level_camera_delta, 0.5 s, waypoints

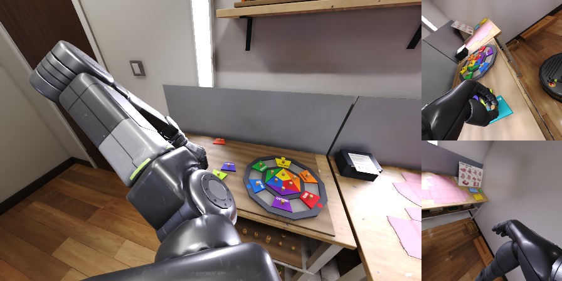R 366 29 -410, 0 100 0, 98 0 19, 96, tips 15 -12 123, 21 106 124, 4 106 125, -13 107 122, -28 104 102. L -82 495 462, -2 100 1, -99 -2 17, 5, tips 15 -37 125, 24 -57 126, 6 -57 125, -10 -40 63, -21 -39 57. Base. Head 79 36. Camera 581, -3 59 81, 100 5 0

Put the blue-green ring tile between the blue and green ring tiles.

R500500501 L702500519503508509495t501497499i500503500m500501499r500499499l500500500 B500500500
